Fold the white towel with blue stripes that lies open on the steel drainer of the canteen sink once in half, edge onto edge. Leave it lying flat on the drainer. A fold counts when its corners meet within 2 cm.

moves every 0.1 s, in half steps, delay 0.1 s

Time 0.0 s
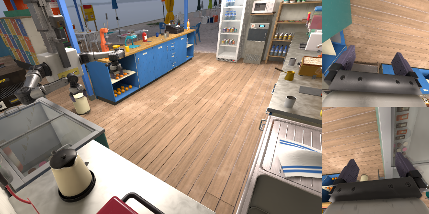C532 R319664570500600500441500419094e250628527 L387647640500600500559500580094e385613721

hold
B501500500
B504500500
B509500500
B514500501
B518500501
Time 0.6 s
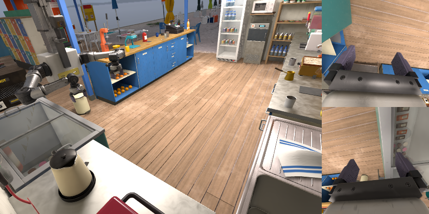C532 R319664569500600500441500419094e251628526 L388648640500600500559500580094e386613720

B523500501
B527500501
B532500502
B536500502
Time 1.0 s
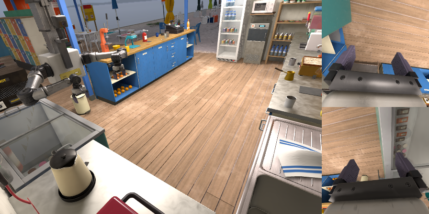C532 R327664564500600500441500419094e258628521 L396648635500600500559500581094e393613716

B540500502
B544499502
B547499502
B551500502
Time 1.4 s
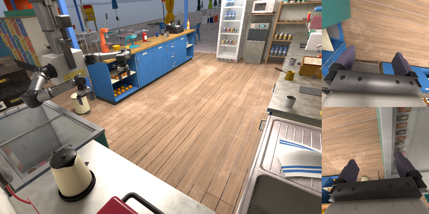C532 R341664555500600500441500419094e272628511 L409648626500600500559500581094e406613707

B555500502
B559499503
B561499503
B564499503
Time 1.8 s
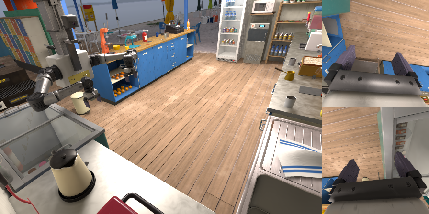C532 R359664542500600500442500419094e291628498 L427647614500600500558500581094e423613695

B566498503
B569498503
B572499503
B574498503
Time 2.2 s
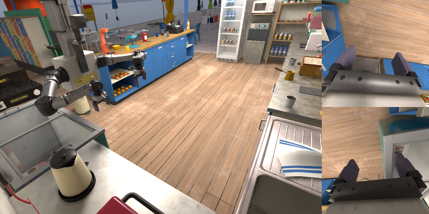C532 R381664527500600500443500418094e314628482 L449648599500600500557500582094e444613680

B575497503
B577498503
B578498504
B579497504
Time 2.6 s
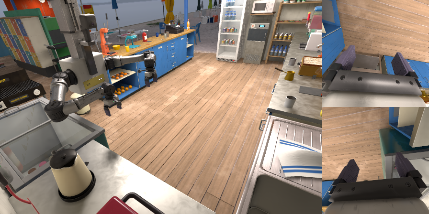C532 R407664509500600500443500418094e340628464 L473648581500600500557500582094e469613662

B579497504
B580497503
B580496504
B580496504
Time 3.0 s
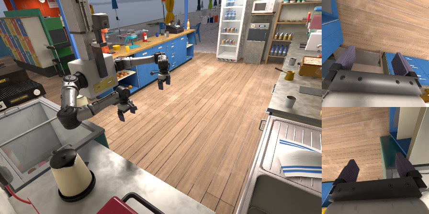C532 R435664490500600500444500417094e368628445 L500648564500600500556500583094e494613644

B580496504
B579496503
B578496503
B577496503
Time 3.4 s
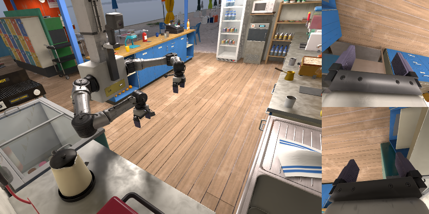C532 R462664471500600500445500416094e396628425 L527647545500600500555500584094e520613626

B576496504
B574495504
B572495503
B569495503
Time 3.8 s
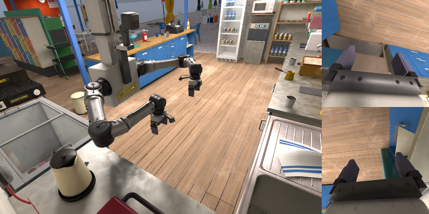C532 R488664454500600500446500416094e422628406 L553647528500600500554500584094e545613609

B567496503
B565496503
B562495503
B559495503
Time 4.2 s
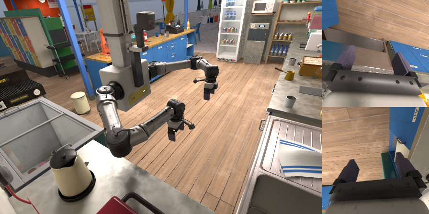C532 R512664438500600500447500415094e446628390 L575647513500600500553500585094e567613593

B555496502
B552496502
B548496502
B544496502
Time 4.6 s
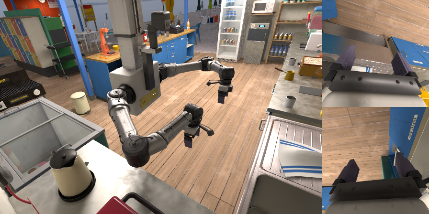C532 R531664424500600500447500415094e465628376 L594647500500600500553500585094e585613580

B540497502
B537497502
B533497501
B528497501
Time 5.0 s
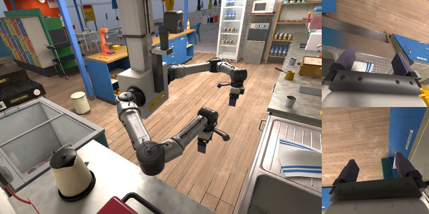C532 R545664415500600500448500415094e480628366 L608647491500600500552500585094e598613571

B524498501
B519499501
B515499501
B510499501
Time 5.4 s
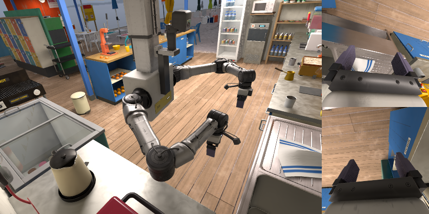C532 R554664409500600500448500415094e489628360 L616647485500600500552500585094e606613565

B505499500
hold
hold
hold
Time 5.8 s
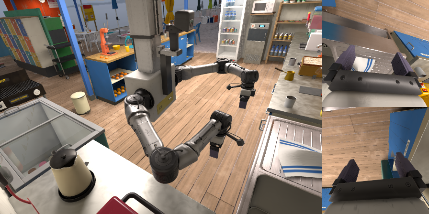C532 R556664407500600500448500414094e491628358 L618647483500600500552500585094e608613564

hold
hold
hold
R523486477494474499460 L541502485506526487460
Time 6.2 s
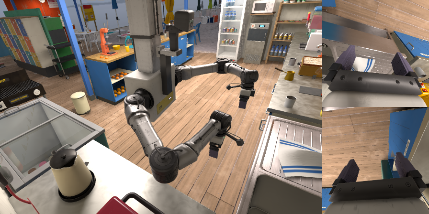C532 R556664407500600500448500414094e491628358 L618647483500600500552500585094e608613564

R550474455487450499460 L583504469512552471460
R562466442484438498460 L605504460515564464460
R560466446486440497500 L601504460515564464500
R554470450486444497460 L594506464513562465500e504490462
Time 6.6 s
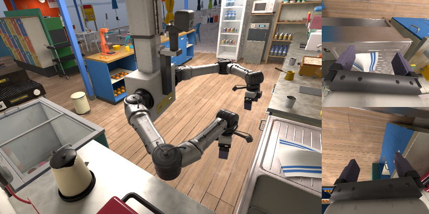C532 R564660400501600494474494404085e494625359 L631648478516599504573486567094e610612557

R552472451486446497500 L588506466511558466460e502488470
R551472454487448499500 L585502466512554468460
R548474456489452498500 L581502466511552469460
R544474461489454498500 L575502468510550472500
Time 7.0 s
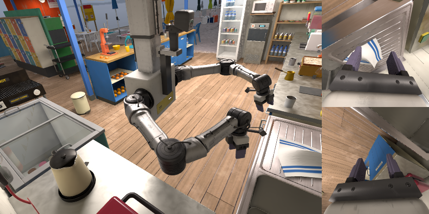C532 R575654390507599486512486402049e499620361 L650649472539592502587462531061e610610550

R541478464489456498500 L570504471510546475500
R538480467489460498500 L562502471509542477500
R537480469492464498500 L559502473507538478500
R533482471492468498500 L554500476507536478500
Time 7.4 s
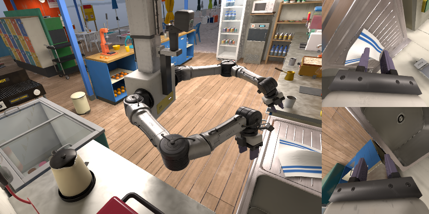C532 R583649382513598482541478411045e501616362 L664650466554584493584446500030e610611545

R531484475492470498500 L550502477506532480500
R526486478494472499500e508484504 L542502480505528482500e500502488
R525486479494476499500 L538502482505526485500e500496488
R521488481494480499500 L532500484504522488500e500498488
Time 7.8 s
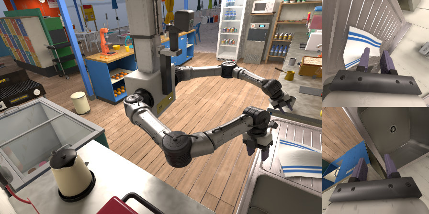C532 R590646377518597481559474424045e504614364 L674650461562577484574436479030e610612542

R517492486494482499500 L527500487505520489500e499504491
R512492490497486499500 L521500491504516492500
R509494489497490499500 L517500493503512493500
R507496493497492499500 L513500494501508494500
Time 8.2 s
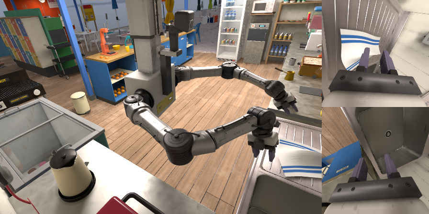C532 R594644374521596480568471433045e505612365 L680650458565573477565432466030e610612540

R505498497 L508500497
R502500499500498500500
L499500498
hold
